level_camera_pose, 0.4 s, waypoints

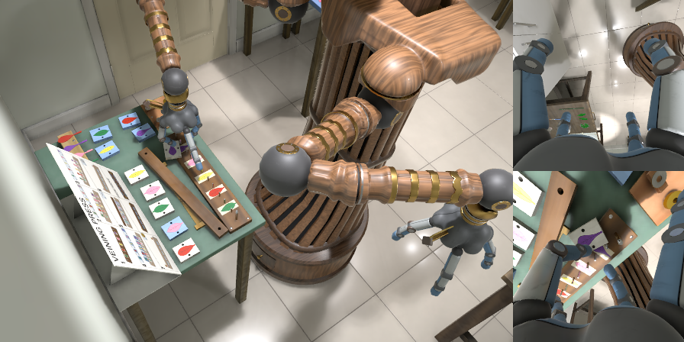R -190 1307 1006, 0 100 0, 87 0 49, 40, tips 0 -31 179, 145 0 159, 0 29 179, -145 0 159. L 514 1038 484, 0 100 0, -95 0 32, 195, tips 0 110 179, 110 0 179, 0 -110 179, -110 0 179. Camera 1383, 5 83 56, 100 -6 0
R452827502500600500587500549040t500500500i500500500m500500500r500500500 L629760371500600500405500532195t500500500i500500500m500500500r500500500

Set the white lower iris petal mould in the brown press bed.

R449826501500600501600500492076t500483500i501500499m500519500r499500499 L628760371500600500405500533195
